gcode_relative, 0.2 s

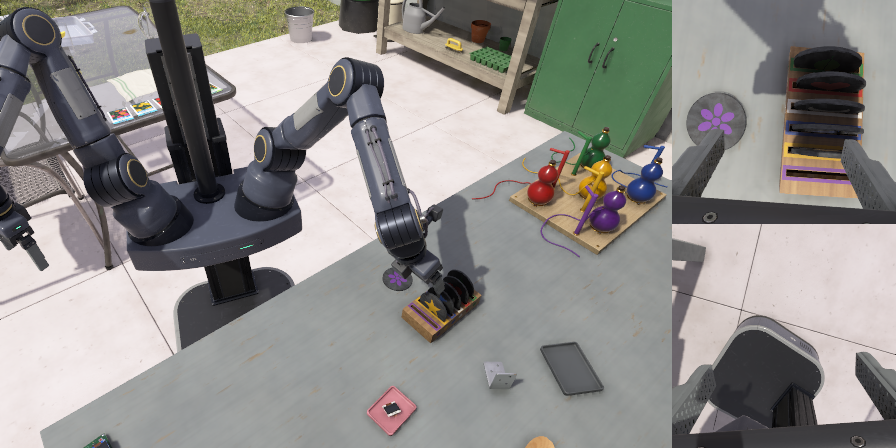R 171 -415 934, 0 0 -100, -77 -64 0, 110. L 501 400 914, -15 41 -90, 94 34 0, 92. Base. Camera 1042 9 1663, -69 24 -68, 33 94 0

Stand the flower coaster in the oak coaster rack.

T1 G91 G1 X0.0 Y0.3 Z0.2
T2 G91 G1 X-23.2 Y4.1 Z4.4 A-7.2 B-3.0 C0.3 S91.6
